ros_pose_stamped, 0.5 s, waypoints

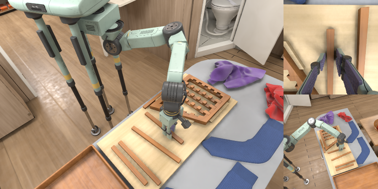R 673 -355 36, 0 -1 -100, -39 -92 1, 28. Camera 783 -760 735, -33 59 -74, 91 41 -9
pose: {position: {x: 0.6729, y: -0.3548, z: 0.0360}, orientation: {x: 0.980, y: -0.199, z: -0.001, w: 0.003}}
gripper: {position: 0.0281}

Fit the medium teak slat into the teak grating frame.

pose: {position: {x: 0.6730, y: -0.3549, z: 0.0358}, orientation: {x: 0.980, y: -0.199, z: 0.001, w: 0.000}}
gripper: {position: 0.0002}
